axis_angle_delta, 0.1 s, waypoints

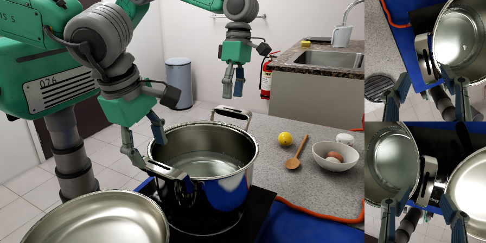R 615 -212 361, 7 24 -97, -8 -97 -25, 51. L 642 116 361, 3 -25 -97, -8 -97 25, 51. Base. Camera 900 -536 621, -49 75 -44, 85 52 -5

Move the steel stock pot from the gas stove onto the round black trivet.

right position: 0.0 0.1 -0.3; rotation: -0.75 0.66 0.03 0.4
left position: 0.0 -0.1 -0.4; rotation: 0.96 0.26 0.04 0.5
base: 0.0 0.0 0.0
